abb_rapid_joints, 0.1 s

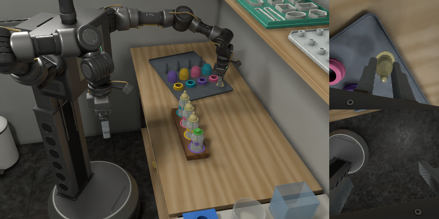R joints 155 48 -135 126 -74 36 -55, 394 -361 1180, 0 0 -100, 53 -85 0, 110. L joints 89 37 -123 44 -64 22 -79, 615 512 862, 0 0 -100, -3 -100 0, 25. Torso joints 762. Base. Camera 854 -1061 1855, -27 75 -61, 94 35 1
T_ROB_R: MoveAbsJ [154.8,47.7,-135.0,126.1,-73.8,36.5,-55.3], vmax, fine, tool0;
T_ROB_R: g_MoveTo 110.0;
T_ROB_L: MoveAbsJ [88.6,36.6,-122.8,44.1,-64.4,22.5,-78.9], vmax, fine, tool0;
T_ROB_L: g_MoveTo 24.6;
Set_torso [761.5];
Set_base [0.0,0.0,0.0];

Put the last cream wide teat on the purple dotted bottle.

T_ROB_L: MoveAbsJ [91.7,37.1,-117.7,55.7,-68.3,16.0,-70.8], vmax, fine, tool0;
T_ROB_L: g_MoveTo 21.1;
